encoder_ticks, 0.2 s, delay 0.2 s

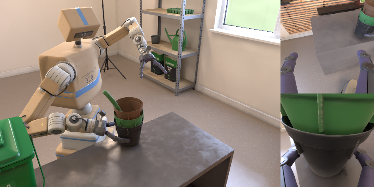R joints -31 37 43 138 -38 -15 152, 399 -397 51, 94 22 -26, 22 -97 0, 101, tips 0 -60 146, 0 58 147. L joints 126 21 -103 104 -33 -2 -144, 481 -43 202, 44 -70 -57, -84 -54 0, 126, tips 0 75 146, 0 -74 147. Torso joints 361. Camera 603 -1204 667, -15 88 -45, 99 17 -1
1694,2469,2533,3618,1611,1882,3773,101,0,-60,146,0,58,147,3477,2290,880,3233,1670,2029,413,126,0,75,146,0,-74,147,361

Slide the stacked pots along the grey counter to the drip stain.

1565,2412,2695,3598,1596,2025,3767,86,0,-49,147,0,45,148,3477,2289,880,3233,1670,2029,413,126,0,75,146,0,-74,147,361
